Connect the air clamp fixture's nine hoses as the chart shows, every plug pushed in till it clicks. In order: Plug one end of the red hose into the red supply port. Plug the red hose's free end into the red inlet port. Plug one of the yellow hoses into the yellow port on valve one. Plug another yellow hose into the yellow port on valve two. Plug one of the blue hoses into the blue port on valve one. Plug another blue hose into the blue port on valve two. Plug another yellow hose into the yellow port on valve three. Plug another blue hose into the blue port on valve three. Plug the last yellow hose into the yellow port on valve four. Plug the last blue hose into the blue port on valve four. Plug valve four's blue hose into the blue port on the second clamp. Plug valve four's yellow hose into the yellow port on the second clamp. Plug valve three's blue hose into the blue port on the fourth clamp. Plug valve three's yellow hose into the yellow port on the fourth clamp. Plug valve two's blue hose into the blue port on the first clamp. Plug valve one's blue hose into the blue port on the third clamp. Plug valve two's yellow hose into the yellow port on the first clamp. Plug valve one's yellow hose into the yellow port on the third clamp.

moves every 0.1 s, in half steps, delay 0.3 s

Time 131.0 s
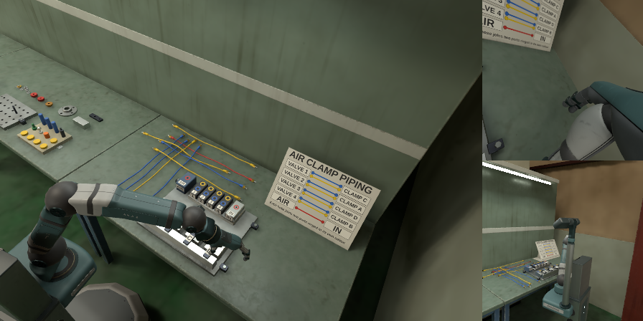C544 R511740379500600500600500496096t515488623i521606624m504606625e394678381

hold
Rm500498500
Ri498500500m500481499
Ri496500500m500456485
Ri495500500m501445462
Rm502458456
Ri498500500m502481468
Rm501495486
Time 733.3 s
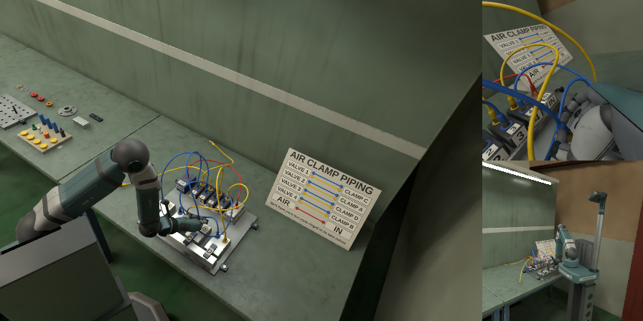C544 R480770435527557578593504465001t516535606i520557608m506545562e438653402

hold
Rt503513494i501488493
Rt503515492i501486491
Rt503517491i502484490
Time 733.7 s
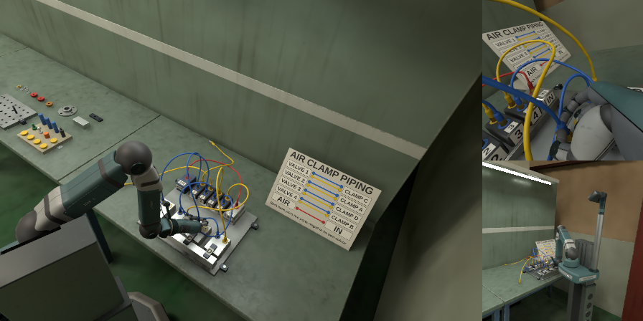C544 R481772435528556578593505464001t516535606i520557608m506545562e439656403

R497504499t504519489i504482488
Rt503517490i503483489
Rt503514492i502486491
R498504497t503511494i502489493
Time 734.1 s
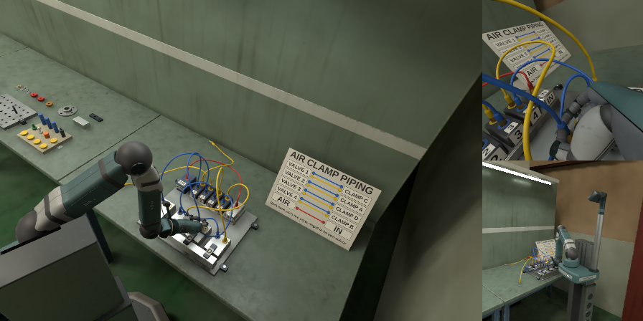C544 R481772435528556578593505464000t516535606i519557608m506545562e439656403

R495508491498500501500t502509496i501491495
R495510491498502501500t502508497i500492496
R497508495t501507497i498493496
Ri500493496
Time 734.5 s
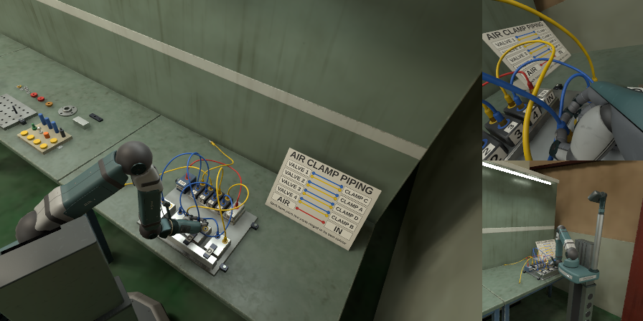C544 R481772435528556578593505464000t517535606i520557608m506545562e439656403

Rt501506498
Ri500494497
Rt501505498
hold
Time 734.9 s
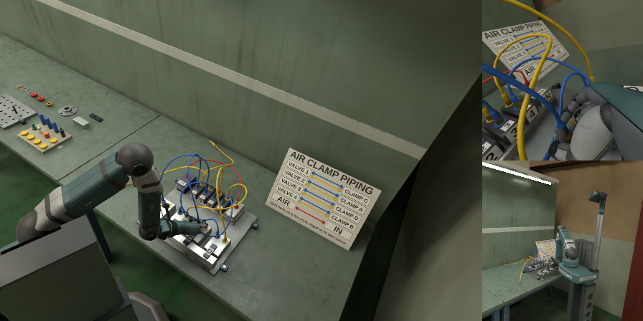C544 R480773434528556578593505463001t517535606i520557608m506545562e440656403

R499504498t501509496i501491495m500500502
R499508498500500500500t503515492i503485491
R496512498500500496500t503521488i504480486
R496514498497496490500
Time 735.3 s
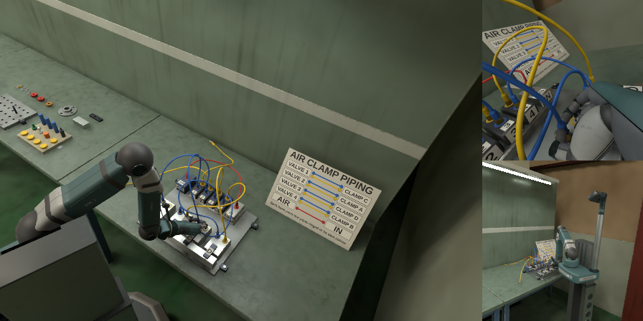C544 R480773434528556578593505463002t517535606i519558608m506545562e440656403

R496516498494494485500m500500499
R496518498492494482500
R498520497492494482500
R499522498494496485500
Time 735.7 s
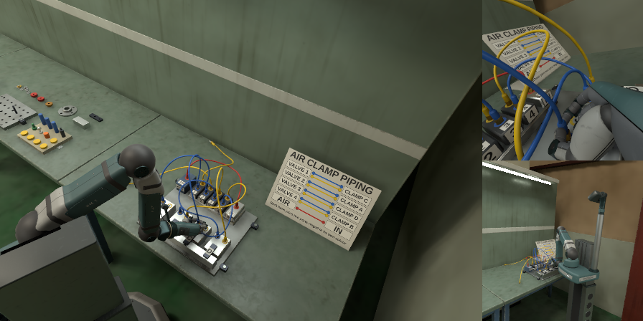C544 R480774434530555578593500464001t518536606i519558608m506545564e441659403

R497520499495496491500
hold
hold
R496512498500500500500
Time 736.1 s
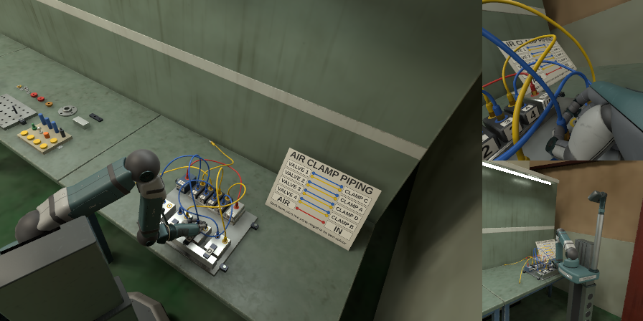C544 R481775433534555577594486469000t522536606i519558608m507545563e444665404

Rt499520488
R497508499t499514491i503485490m500500502
R499502498t497503499i501497497m500499507
Rt496493502i499507500m500499507
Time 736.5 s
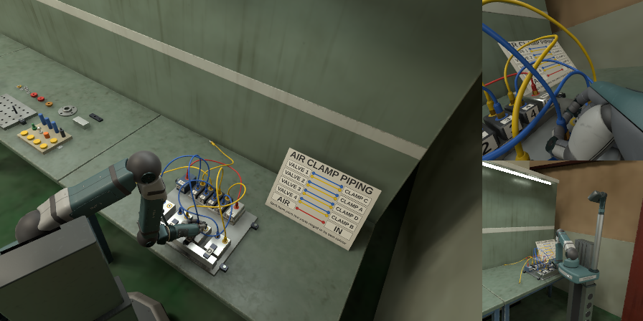C544 R481775433535555576594483469000t522536606i519558608m507545563e444666405

Rt496491502i499509500m500500506
Rt495490502i498510500m500500506
Rt496492500i499505500
Ri500501500
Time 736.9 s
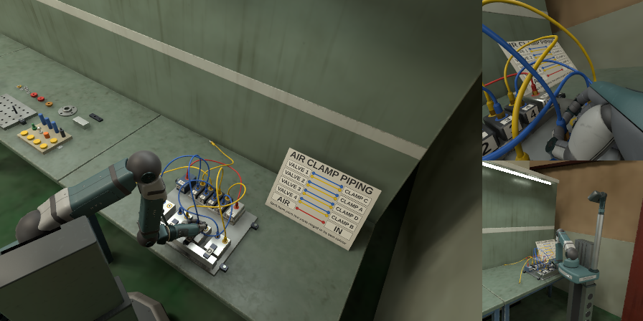C544 R481775433534555576594484469002t521535606i519559607m507544569e444666404

Rt497496499
R497502499
Rt498498500
hold
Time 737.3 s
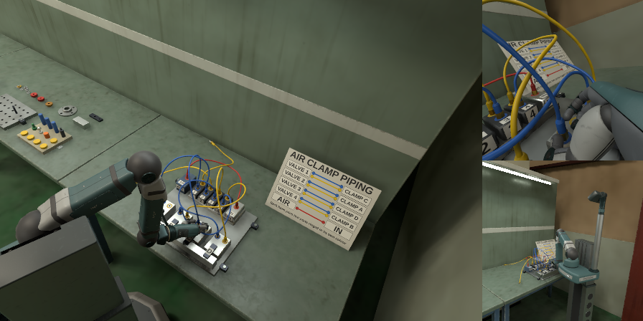C544 R481775433534555576594484469014t518526607i517568608m507544574e444666404

Rt498499500
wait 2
R495482487499502498500t498499501
R491458477499504498500
R500430484
R511410496t501501500
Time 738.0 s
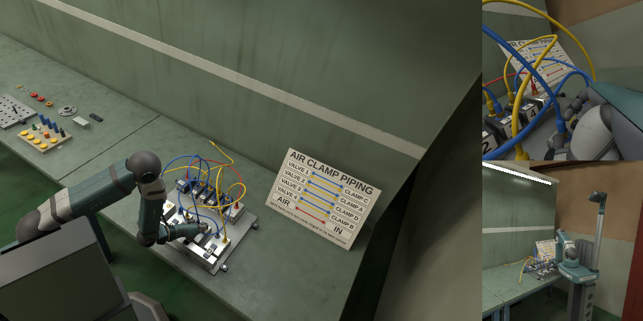C544 R480775433534555576594484469014t517526606i518567608m507544574e444666405

R514398504t502502500
R514394508501500502500
R511392512500500504500
R506392515500498507500
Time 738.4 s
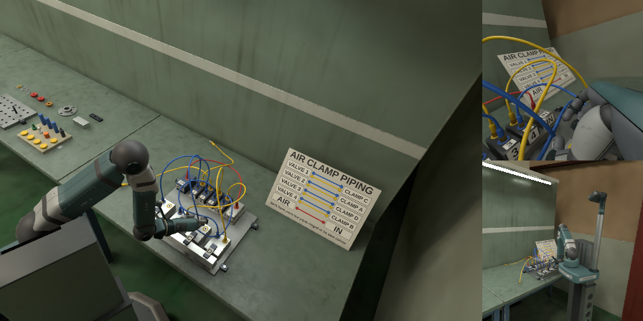C544 R481759430536555575593483467015t516526607i518567608m507544574e438652399

R496392516502498511500
R487394514500498512500
R482394513501498513500
R477396513500498516500
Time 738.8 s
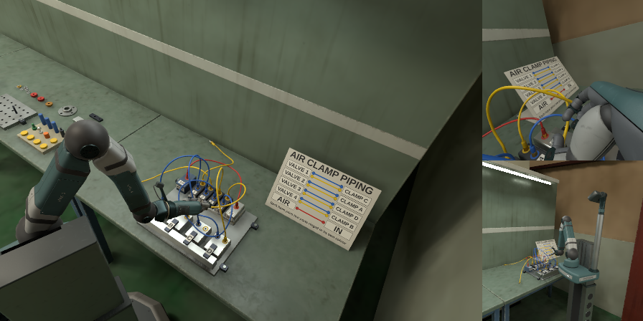C544 R483735433533556576594488468013t517527607i518567608m507544574e418630390

R462402515499498522500
R447412517499498526500
R437430518497498532500
R432452523496498537500
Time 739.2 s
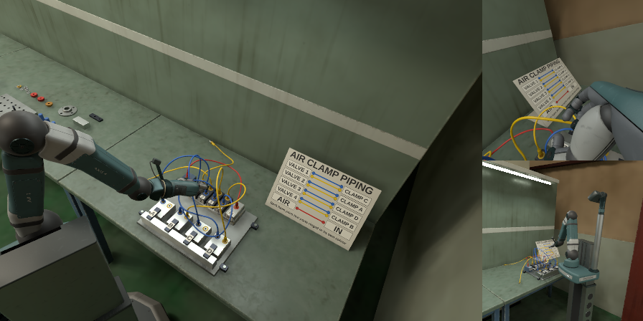C544 R478712436526559576595498469013t517527607i518567608m507544574e391617378

R435474528494498538500
R438490533492498537500
R441498539492498537500
R445500541489500537500
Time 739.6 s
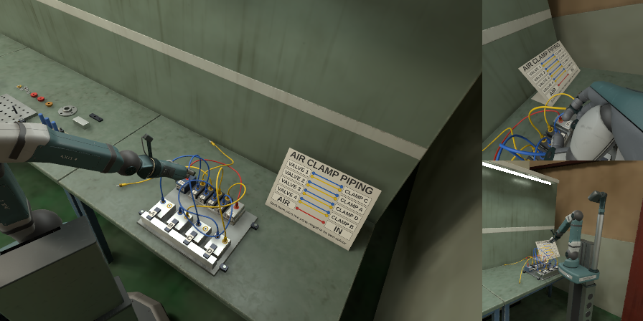C544 R466699439512564576594518470013t517527607i518567608m507544574e369615366

R444502544487500538500
R443502545483500535500
R443504545481500534500
R441504546480500533500
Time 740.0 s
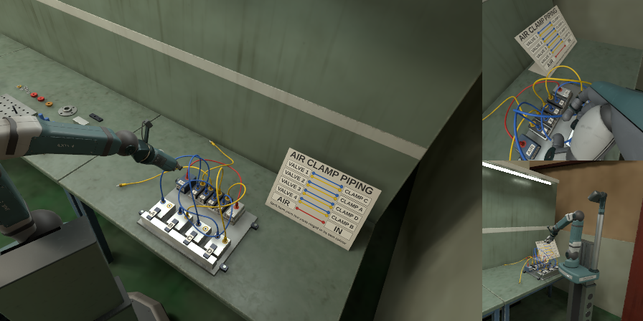C544 R452698445494569572586541468013t517527607i518567608m507544574e367616363

R441510546479500531500
R439520547476502530500t500498500i500501500
R437530548472502528500
R439540547470502524500
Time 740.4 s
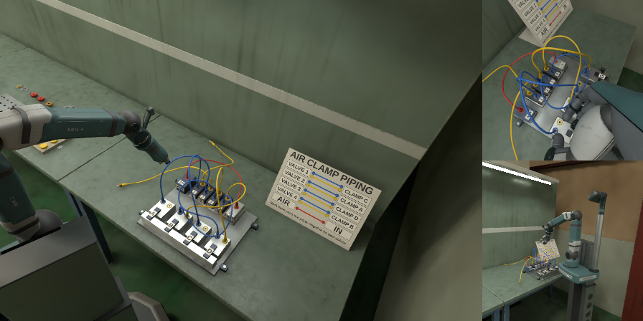C544 R438698454474575561571558460013t517527607i518567608m507544574e373615367

R439554547469502522500
R439564547467502519500
R441574546466502517500
R442580543466502513500
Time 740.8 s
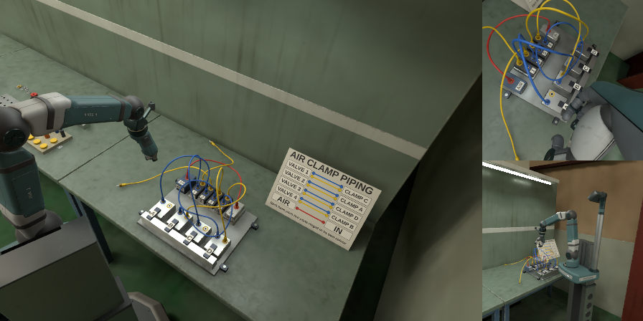C544 R426703462461578548560561448015t517526607i518568608m507544574e381616379

R443584542465502511500
R445584541464500509500
R447582540464502505500
R448580537464502502500
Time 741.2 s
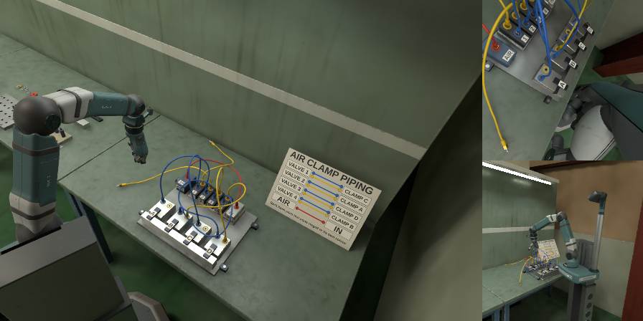C544 R410721472451583526550551430015t517526607i518568608m507544574e388622399

R448580537465500499500
R446580538464500498500
R450586538467500496500
R456592532471500494500
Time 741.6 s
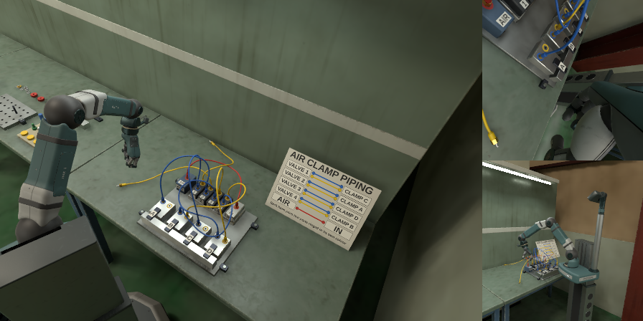C544 R397739480448586502548531418015t517526607i518568608m507544574e389636423

R466596524475500493500
R474600519481500495500
R485598513489500497500
R494590506
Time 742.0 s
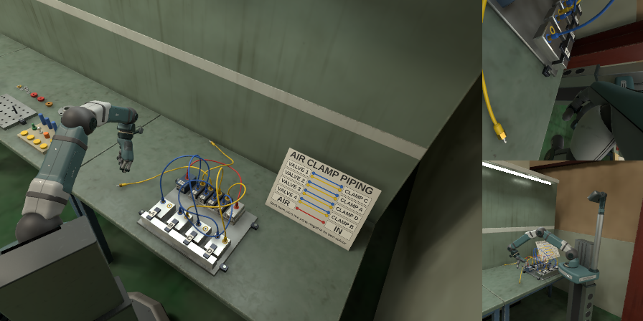C544 R386758487452585480549507413015t517525607i518568608m507544574e385659443

R500570500500500500500
R502548499
R503526501
hold
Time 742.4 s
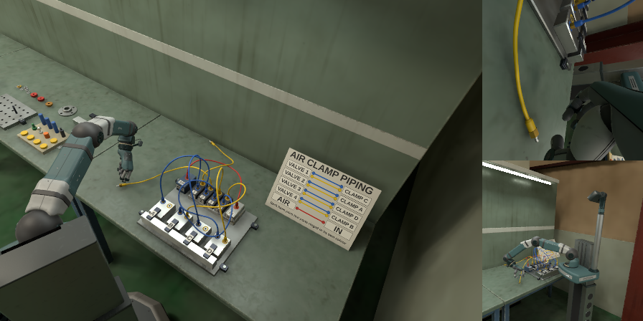C544 R383777489454585473549499413015t517525607i518568608m507544574e383681452

hold
hold
R500518500
R500538500502500499500
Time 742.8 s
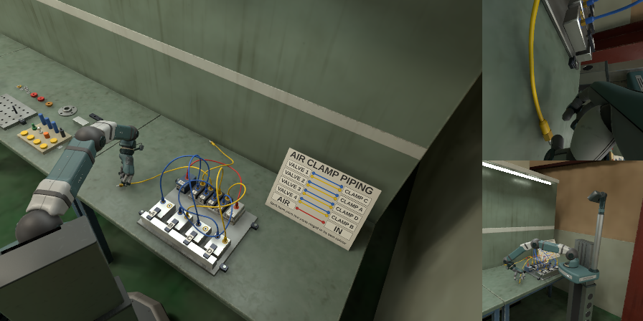C544 R383783489454585474549500413015t517525607i518568608m507544574e383687453

R500540500
R500530500
R500516500
hold
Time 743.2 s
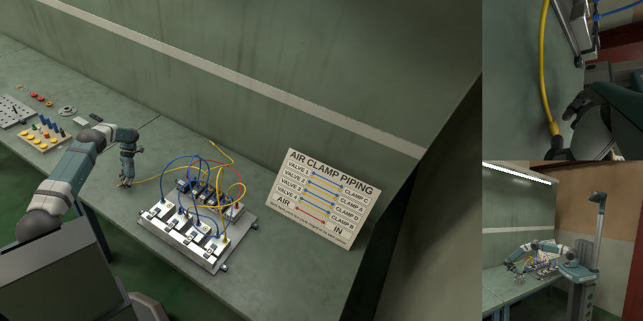C544 R383787489454585474549500413015t517525607i518568608m507544574e383690453

hold
R500500500i499501501
R500498500t501505500i500496501
hold
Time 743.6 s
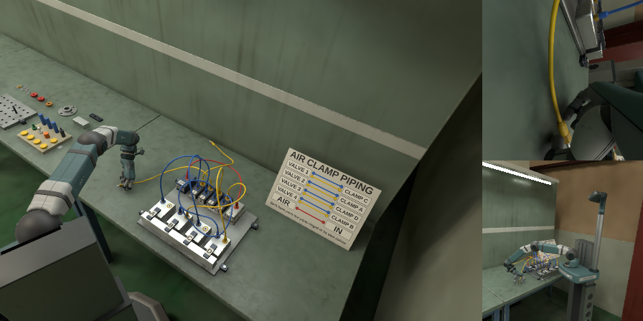C544 R383791489454585474549500413015t517526606i517568607m507544574e383693454

Ri501495500
Ri501494500
Rt500501500i501494500
Rt500501500i501495500
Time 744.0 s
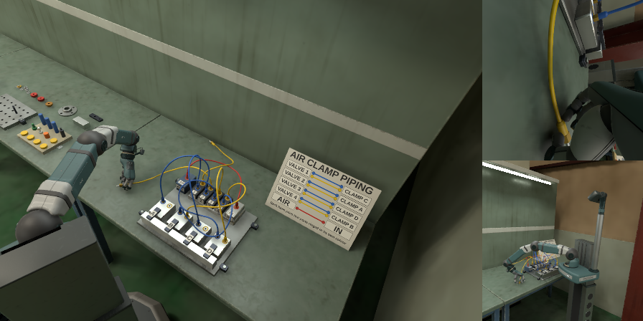C544 R383791489454585474549500413011t518529607i517566608m507544574e383692454

Rt500503500i501495500
Rt500503500i501495500
Ri500499500
Rt500501498i500498498m500500499
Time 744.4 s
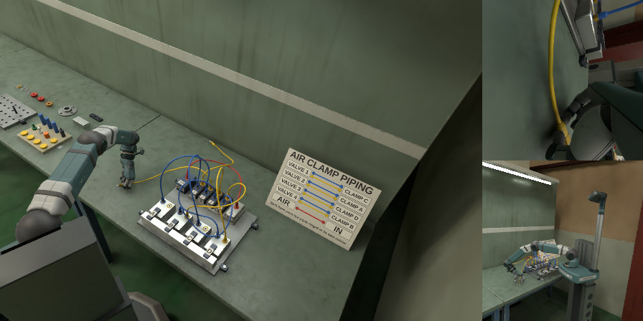C544 R383791489454585474549500413005t518531607i519559608m507544574e383692454

Rt500504497i500496497m500500497
hold
Rt500501499i500498499m500500497
Rm500500497
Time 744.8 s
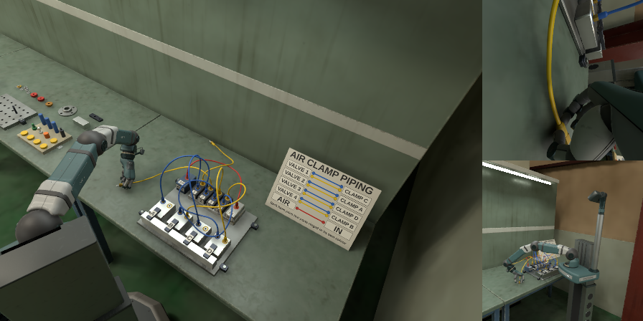C544 R383791489454585474549500413003t518532607i519557608m507544574e383692454

Rm500500497
Rm500500497
hold
Rm500500497
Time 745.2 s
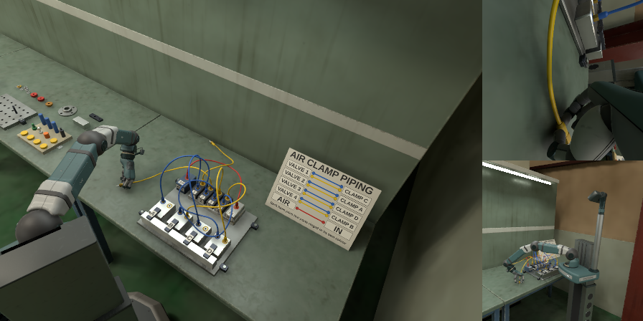C544 R383791489454585474549500413003t518533606i518557607m507544570e383692454

hold
R502498499
hold
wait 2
R500478500t501504498i501495497
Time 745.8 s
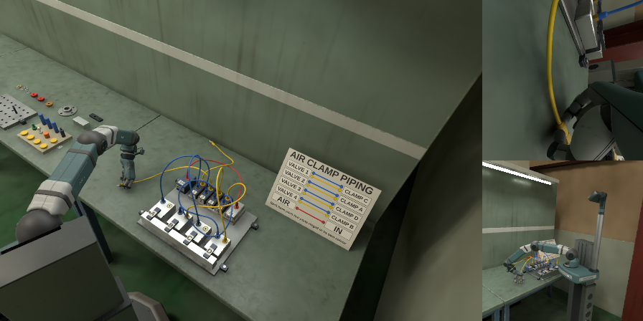C544 R383791489454585474549500413003t518533606i518557607m507544566e383692454

R502452499t501507497i502492496m500500499
R505430497505500501500t501508496m500501498
R511422496513498502500t501509496i502490496
R520432495522496506500t500511495i501489495m500501498
R527448491530494508500t501510495
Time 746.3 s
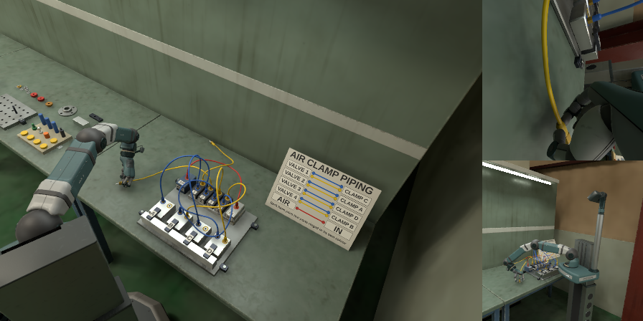C544 R383786489454585475549500413002t518533606i519557607m507544566e383687453

R529458490534494506500t501512494i501488493
R530464492535494505500t502514492i503486491
R530466492534492503500t502516490i503485489
R529464490535492501500t502514492i502487491
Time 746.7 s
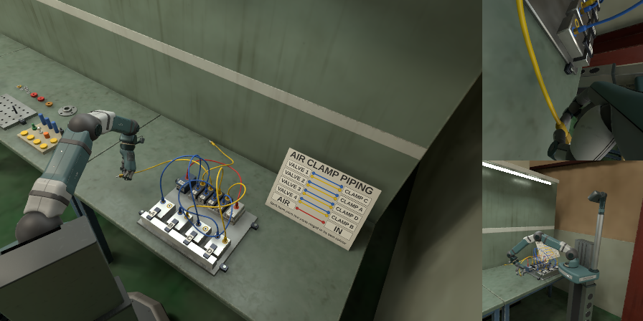C544 R388772488451586487550516415002t518534607i518556608m507545563e386666447

R529464490535492501500t502516491i502485489
R527466491534490499500t502518489i504483488
R528466493533490497500t502514492i503486491m500500499
R528466493534490494500t501509495i502490494
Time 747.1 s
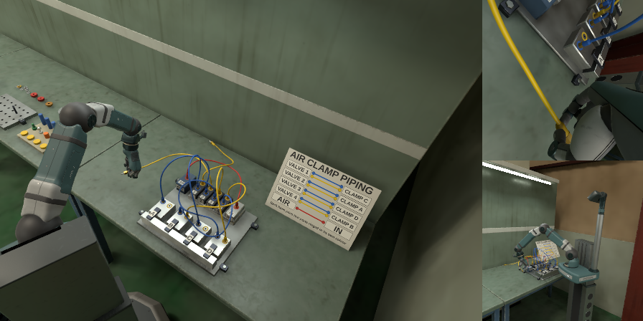C544 R395764487449585508554539426002t518534606i519556608m507545563e389649436

R529466490533490493500
R529464490533490490500
R530466492533490490500t502511494i499489492
R530466492532488488500t502508496i498491494
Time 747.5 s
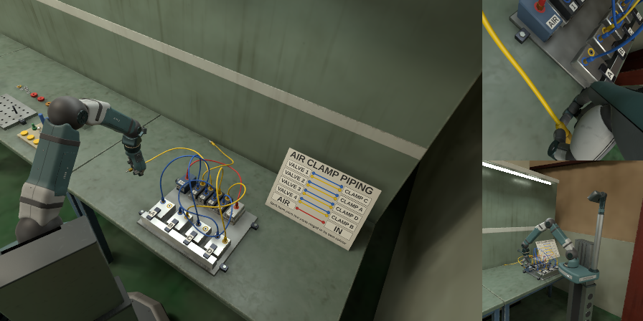C544 R402756486449582526561555443001t518534606i520556608m507545562e390636423

R532466491531490486500
R531466489530490485500
R532468491529490483500i501490494
R532468491528490481500
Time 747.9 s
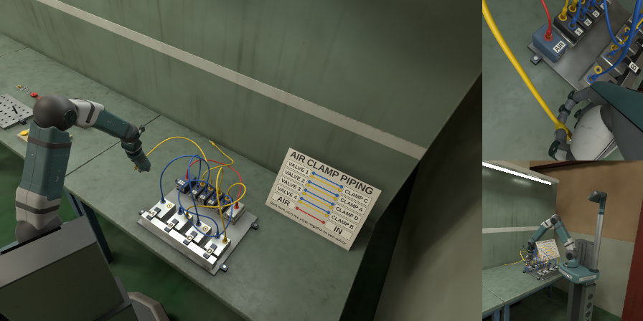C544 R408749484453578542569562463001t517535606i522556608m507545562e390628411

R532468491527490480500
R532466491528490477500
R533466493528492477500
R530468492525494476500m500500501
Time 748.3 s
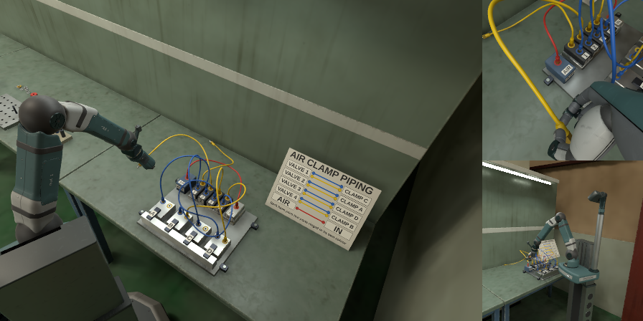C544 R415741483459572555579558483001t518534606i519556608m507545562e388622401

R530470492524494474500
R530470492523494473500
R530468492523494473500
R528468493521494472500
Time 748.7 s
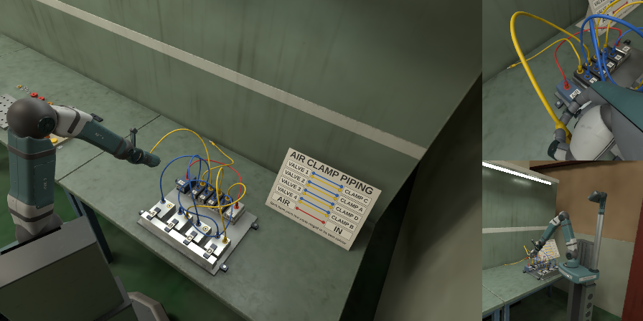C544 R421734482466567566588547498001t518534606i519556608m507545562e387620394

R528468493521496472500t502511494i502488492
R528470493521498472500t502513493i502486491
R532472491520498470500t502511495i502488493m500500499
R539474487518502471500t502513493i503486491
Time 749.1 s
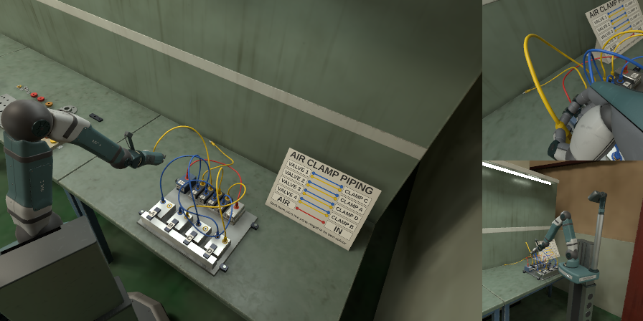C544 R429726481476560576596525510001t518534606i519556608m507545563e387619391

R557488474512510477500t502515492i503485490
R573506458505516485500t502517490i504483488
R566538450495514491500t502519489i504482487
R548564451484510496500t502520488i504481486m500500501
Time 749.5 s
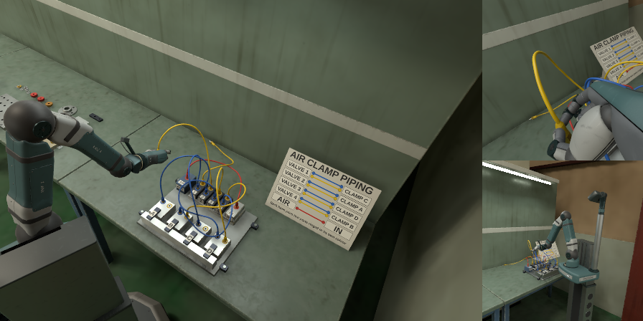C544 R436719479488553584599502513001t519534606i519556608m507545562e389619391

R525582455476504498500
R511590459474500499500i504481486
R501588462478498499500
R497584467484498500500
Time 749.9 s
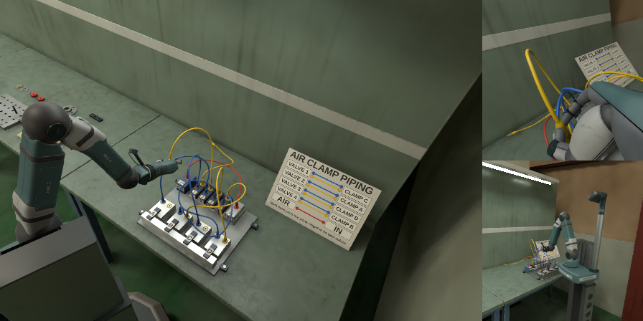C544 R449727469500556583600494505001t519534606i519556608m507545562e396622395

R493578472487498501500
R489572474491500501500
R488568475496500500500
R488562479t501516491i503484489m500500499
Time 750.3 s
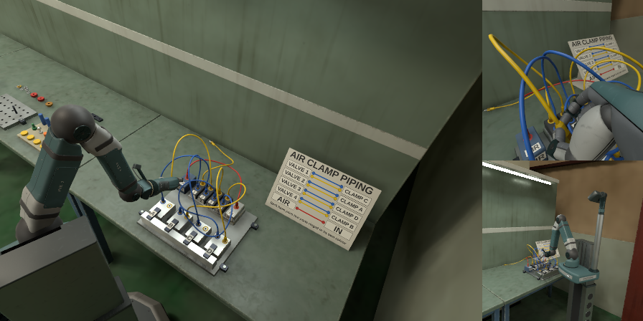C544 R450746461499569573600494507001t519535606i519556608m507545563e407629403

R488552484t501513493i503486491
R490540487t500511495i502489494
R493522492t500510495
hold
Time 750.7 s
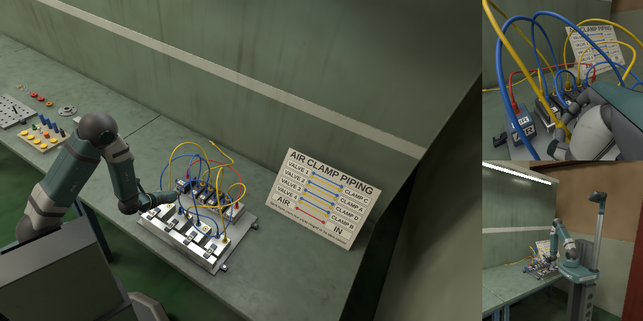C544 R447761456499572570600494507001t519535606i519556608m507545563e417640412

R500500500498500501500
hold
R500500500500500500500
hold
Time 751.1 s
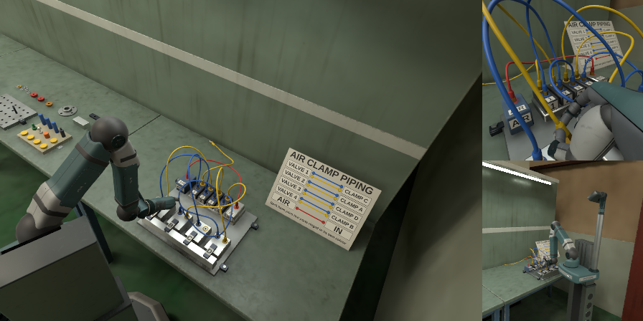C544 R446767454499572570600494507001t518534606i519556608m507545562e420645416

hold
R501502502507502500500
R502504503513506499500
R500508504521506497500
